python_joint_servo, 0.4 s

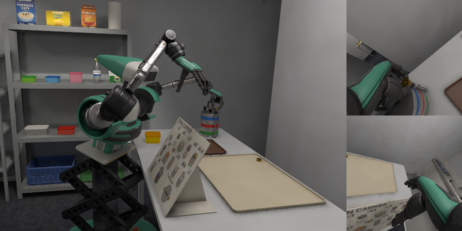R joints 130 37 -57 97 81 -115 55, 494 -136 1170, 0 0 -100, 100 0 0, 96, tips 15 -12 123, 21 106 124, 4 106 125, -13 107 122, -28 104 102. L joints 90 114 -59 93 90 -69 13, 395 662 962, 0 0 -100, -86 -50 1, 19, tips 16 -31 124, 24 -65 126, 6 -65 125, -10 -40 63, -21 -39 57. Torso joints 126. Base. Camera 867 -1206 1312, -38 90 -21, 92 39 3
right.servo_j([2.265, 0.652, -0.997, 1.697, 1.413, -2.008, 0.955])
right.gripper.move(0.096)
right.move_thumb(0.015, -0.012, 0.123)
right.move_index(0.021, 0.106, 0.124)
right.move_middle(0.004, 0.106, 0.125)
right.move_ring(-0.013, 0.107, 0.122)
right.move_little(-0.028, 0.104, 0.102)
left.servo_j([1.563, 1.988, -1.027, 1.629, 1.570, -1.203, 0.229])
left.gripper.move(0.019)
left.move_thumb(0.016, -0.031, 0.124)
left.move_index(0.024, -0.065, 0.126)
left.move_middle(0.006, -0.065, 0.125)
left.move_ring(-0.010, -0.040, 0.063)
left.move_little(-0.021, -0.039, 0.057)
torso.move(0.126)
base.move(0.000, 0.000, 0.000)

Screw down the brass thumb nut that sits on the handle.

right.servo_j([2.266, 0.654, -0.995, 1.699, 1.414, -2.009, 0.954])
left.servo_j([1.667, 1.814, -1.036, 1.245, 1.968, -1.443, -0.761])
left.gripper.move(0.020)
left.move_thumb(0.016, -0.029, 0.124)
left.move_index(0.024, -0.066, 0.126)
left.move_middle(0.007, -0.066, 0.125)
left.move_ring(-0.010, -0.040, 0.064)
